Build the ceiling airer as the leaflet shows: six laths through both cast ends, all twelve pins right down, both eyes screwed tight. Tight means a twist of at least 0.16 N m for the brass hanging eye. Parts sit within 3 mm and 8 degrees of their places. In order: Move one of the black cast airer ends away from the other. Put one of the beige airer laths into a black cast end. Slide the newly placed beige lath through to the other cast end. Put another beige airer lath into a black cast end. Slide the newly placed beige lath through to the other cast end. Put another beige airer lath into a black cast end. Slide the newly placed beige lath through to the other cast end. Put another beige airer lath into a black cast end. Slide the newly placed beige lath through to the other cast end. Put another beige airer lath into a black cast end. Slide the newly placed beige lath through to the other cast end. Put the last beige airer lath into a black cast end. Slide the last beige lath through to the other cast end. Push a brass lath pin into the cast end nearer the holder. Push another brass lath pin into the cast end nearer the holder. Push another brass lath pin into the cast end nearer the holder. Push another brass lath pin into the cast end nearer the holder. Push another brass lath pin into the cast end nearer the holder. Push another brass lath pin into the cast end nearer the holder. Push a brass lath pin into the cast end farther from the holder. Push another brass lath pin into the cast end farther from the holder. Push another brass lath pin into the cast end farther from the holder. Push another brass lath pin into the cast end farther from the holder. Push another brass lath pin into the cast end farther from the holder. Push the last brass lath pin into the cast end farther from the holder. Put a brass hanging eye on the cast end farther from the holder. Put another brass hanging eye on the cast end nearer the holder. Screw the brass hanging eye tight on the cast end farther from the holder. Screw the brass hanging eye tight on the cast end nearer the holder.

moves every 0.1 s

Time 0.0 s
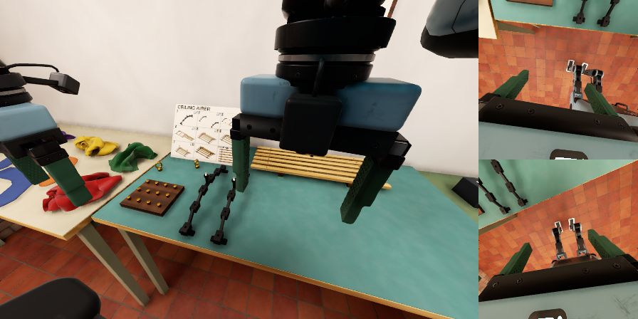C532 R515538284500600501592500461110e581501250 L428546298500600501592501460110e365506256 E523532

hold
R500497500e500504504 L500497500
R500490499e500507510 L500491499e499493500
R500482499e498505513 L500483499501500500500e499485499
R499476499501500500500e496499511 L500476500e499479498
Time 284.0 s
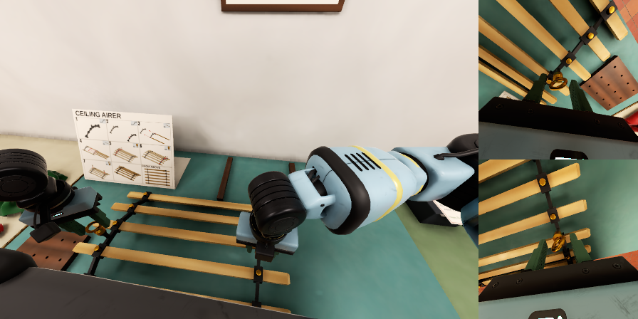C544 R513610281500600500599500489045e588547287 L403609295500600500410500457045e352543238 E508544

R500500500500445501500e500497500 L500500500500445500500
R500500500500444501500 L500500500500444500500
R500500500500444500500 L500500500499445500500
R500500500500444500500e498496500 L501500500499445500500
R500500501500445500500 L500500500500445500500e500503500
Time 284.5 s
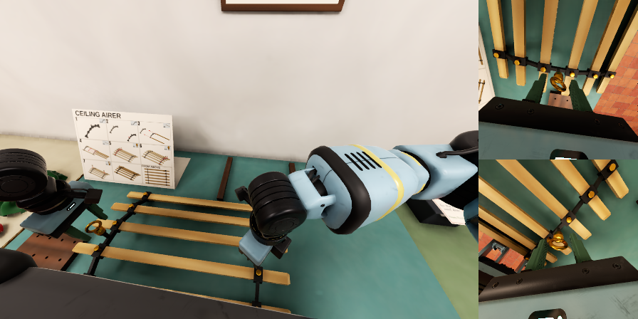C544 R513609281500600500559500580045e588546287 L403609295500600500491500400045e352543238 E508544

R500500501500445500500 L500500500500444500500
R500500500500445500500 L500500500499444500500
R500500500500445501500 L500500499499445500500
R500500500500444501500e500496500 L500500500499445500500
R500500500500444500500 L500500500499445500500
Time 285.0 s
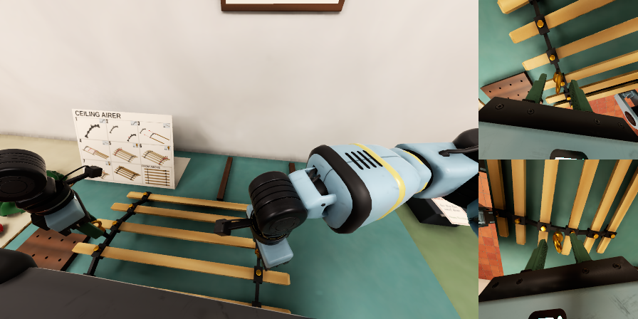C544 R513609281500600500461500592045e588544287 L403609295500600500581500441045e351543238 E508544

R500500499500445500500 L500500500499444500500
R500500500500445500500 L500500500499444500500
R500500500500445500500e499496500 L500500501500445500500
R500500500500445500500 L500500500500446501500
R500500500500445501500 L500500499499445500500
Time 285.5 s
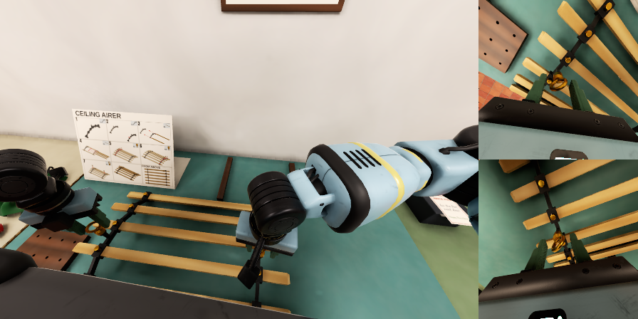C544 R513610281500600500401500514045e588543288 L403609295500600500592500540045e352543238 E508544

R500500500500444501500e500498500 L500500500499444500500e500504500
R500500500500445500500 L500500501499445500500
R500500500500445500500 L500500500500445500500
R500499500500445501500e500497499 L500500500500445500500
R500500500500444501500 L500500500500444500500
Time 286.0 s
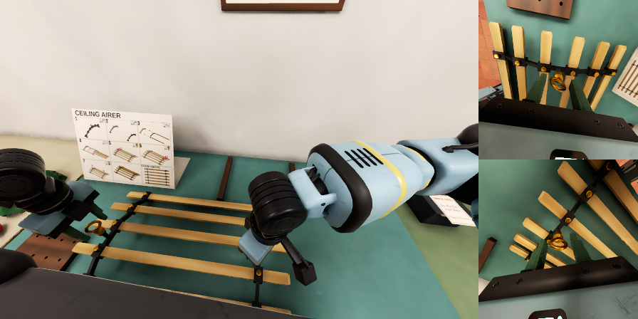C544 R513609281500600500437500422045e588542287 L403609295500600500513500599045e352543238 E508544

R500500500500444500500 L500500500499444500500
R500501500500448500500 L500500500499448500500
R500500500500468500500e500497500 L500500500500468500500
R500500500500489500500 L500500500500489500500
hold
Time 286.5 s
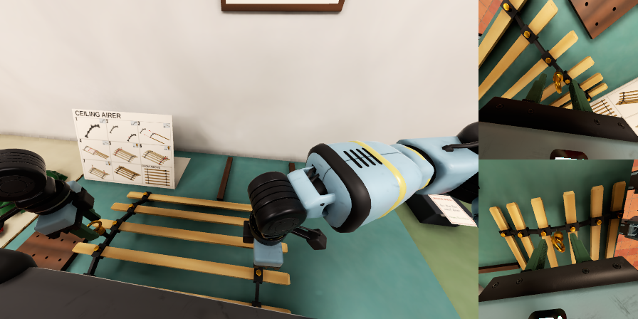C544 R513609281500600500493500400045e588541288 L403609295500600500454500589045e352543238 E508544

hold
R500500500500500500460 L500500500500500500460
R500500500500500500460 L500500500500500500460
R500500500500500500462 L500500500500500500464
hold
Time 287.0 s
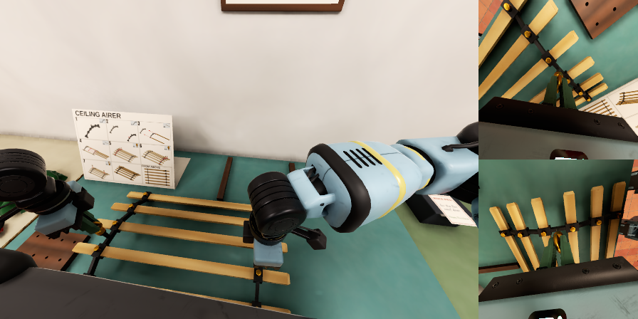C544 R513609281500600500493500400007e588541288 L403609295500600500454500589007e352543238 E508544

hold
hold
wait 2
R500500500500520500505 L500500500500522500505
R500500500500541500500 L500500500500543500500
R500500500500548500500 L500500500500551500500e499503500
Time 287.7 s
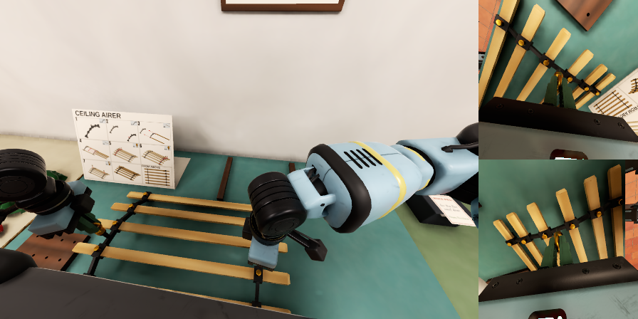C544 R513609281500600500464500407007e588542288 L403609295500600500484500599006e352543238 E508544

R500500500500548500500 L500500500500551500500
R500500500500548500500e500499500 L500500500500551500500
R500500500500549500500 L500500500501552500500
R500500500500549500500 L500500500501551500500
R500500500500549500500 L500500500500551500500
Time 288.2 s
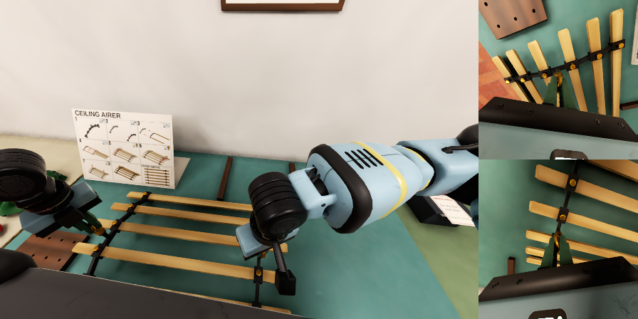C544 R513609280500600500404500471007e588543287 L403609295500600500572500570006e352543238 E508544

R500500500500548500500 L500500500500551500500
R500500500500548500500e499499500 L500500500501552499500
R500500500500549499500 L500500500501552499500
R500501500500549499500 L500500500501552500500
R500501500500549500500 L500501500501552500500
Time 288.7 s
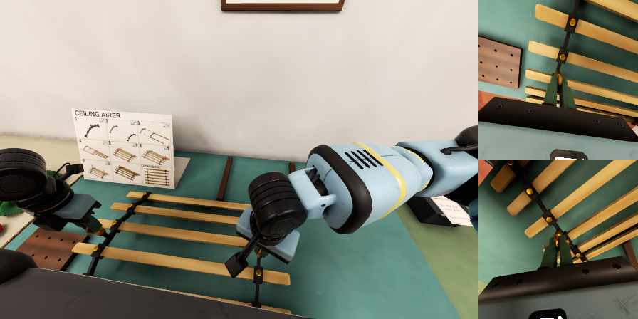C544 R513609280500600500418500558007e588543287 L403609295500600500598500481006e352543238 E508544

R500501500500548500500 L500501500501551499500
R500502500500548500500e499501500 L500501500501551499500
R500502500500548500500 L500502500500552499500
R500503500500540499500 L500502500500552500500e499503500
R500503500499532500500 L500502500500550500500
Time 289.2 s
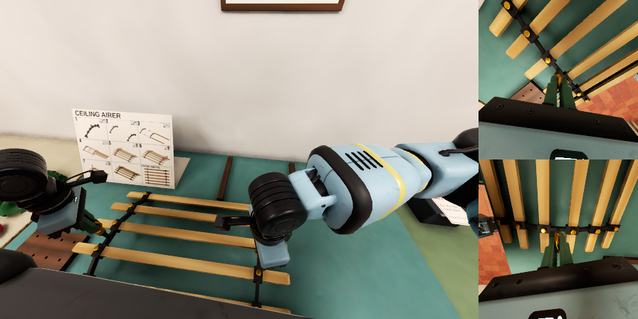C544 R513609281500600501490499599007e588544288 L403609295500600500540500408006e352543238 E508544

R500503500499529500500 L500503500500542499500
R500503500500527500500 L500503500500533499500
R500503500500517500500 L500503500500529500500
R500503500499507500505 L500503500500527500500
L500503500500517500500
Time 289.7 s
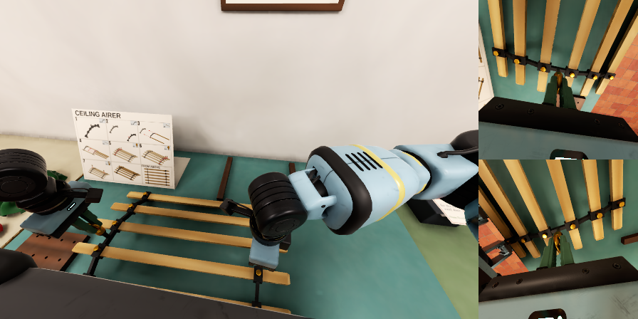C544 R513609281500600500524500597009e588545288 L403609295500600500479500402008e352543238 E508544

L500503500500507500505
hold
hold
hold
hold
R500503500500502499510 L500503500500501500536
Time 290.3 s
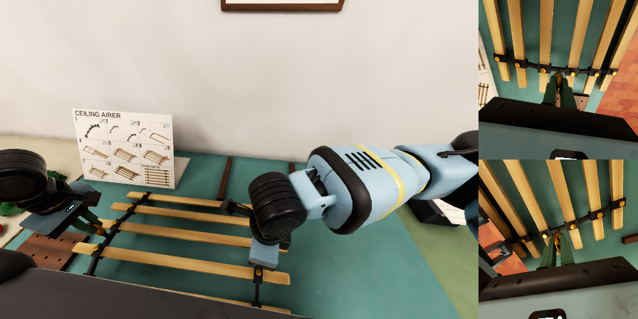C544 R513609281500600500524500597009e588545288 L403609295500600501474500403009e352543238 E508544

R500503500500502499507
R500502500500501500500
hold
hold
hold
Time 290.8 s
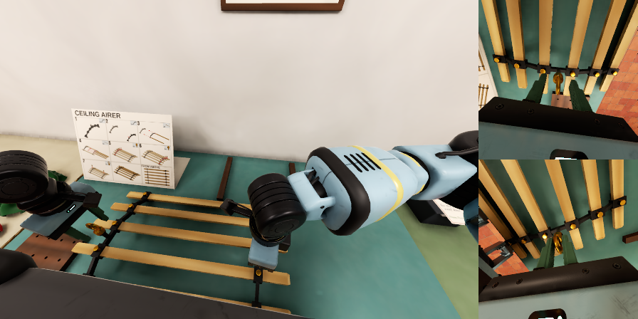C544 R513610280500600500526500597016e588545287 L403610295500600501473500404045e352543238 E508544

hold
hold
L500493500
L500482500
R500499500500496500500 L494470501
R500499500500489500500 L484463503499501499500e499497489
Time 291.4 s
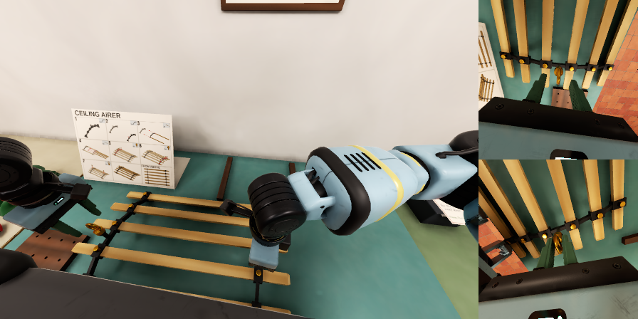C544 R513610280500600500522500598016e588545287 L401600296500600500473500404045e351542237 E508544

R500499500500488500500 L471466507e499498486
L459475511500500500500
R500500500500498500500 L452483512
L451485512
L458487510
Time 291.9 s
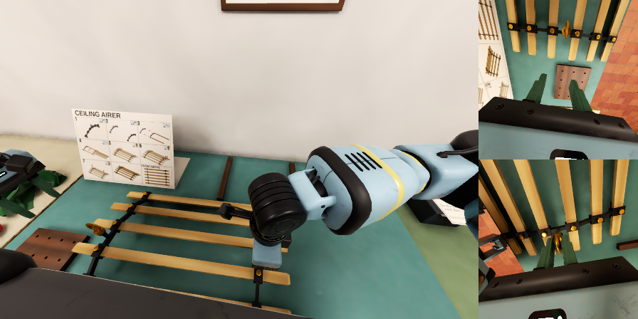C544 R513610280500600500513500599016e588545287 L378588301500600500473500404045e351540229 E508544

L468490508
L480494505
L491498502
L498500501501500500500
hold
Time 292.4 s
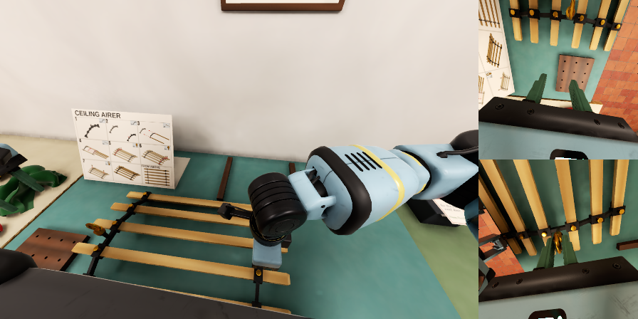C544 R513610280500600500513500599016e588545287 L371586303500600500473500404045e351539229 E508544

hold
R499500498
R499500496
R500500495
R500500496
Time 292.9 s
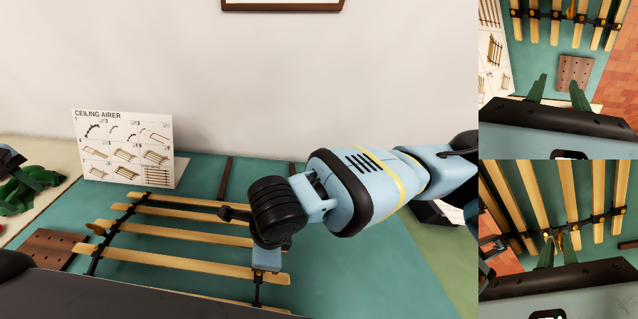C544 R513609279500600501513499599017e588545287 L371586303500600500473500404045e351539228 E508544

hold
hold
hold
R500500497
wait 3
R500500498499500500528
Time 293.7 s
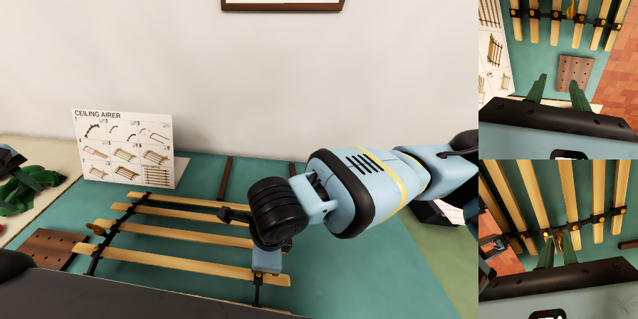C544 R513609279500600501513499599017e588545287 L371586303500600500473500404045e351539228 E508544

R500500500
R500500503
hold
R500498502 L500500500
R500488501
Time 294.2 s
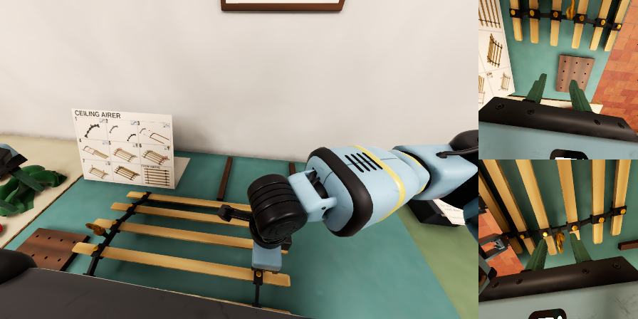C544 R513609279500600500513500599045e588545287 L371586303500600500473500404045e351539228 E508544

R502476500e503482498
R511466499
R522463499
R537470499
R548479500
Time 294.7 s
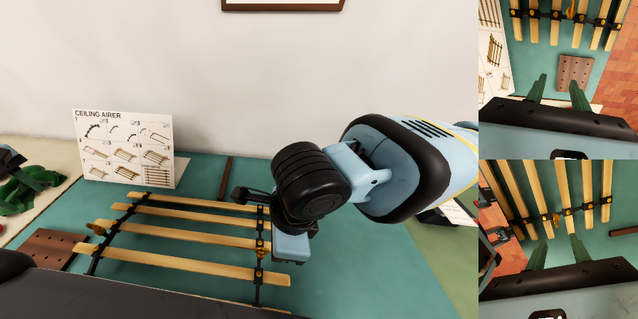C544 R522593279500600500513500599045e599536282 L371586303501600500473500404045e351539228 E508544

R551484500
R547486499e545495465
R538489499
R527492500
R514496500
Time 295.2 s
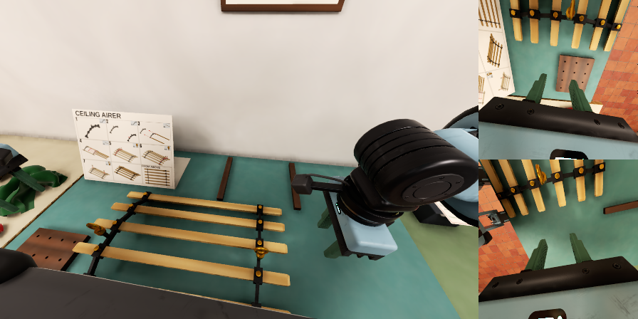C544 R544586279500600500513500599045e619534266 L371586304500600500473500404045e351540229 E508544

hold
hold
hold
hold
hold
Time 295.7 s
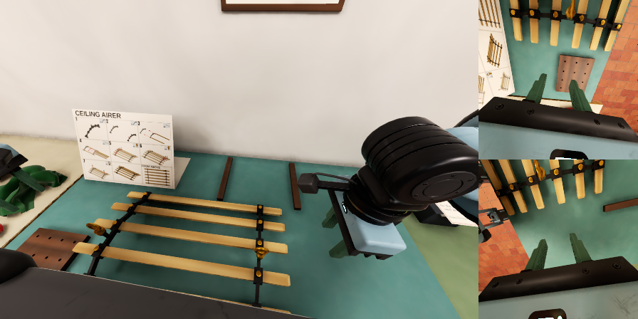C544 R545586279500600500513500599045e620534265 L371586303500600500473500404045e351540229 E508544

hold
hold
hold
hold
hold
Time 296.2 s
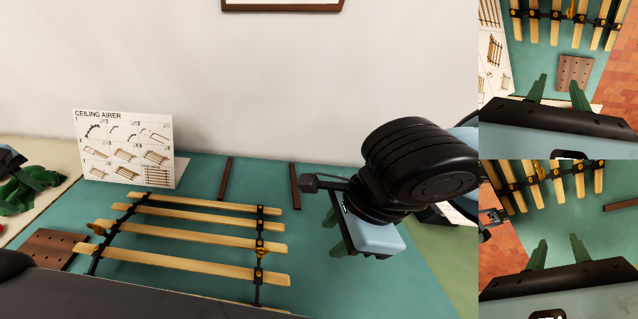C544 R545586279500600500513500599045e620534265 L371586303500600500473500404045e351540229 E508544

done
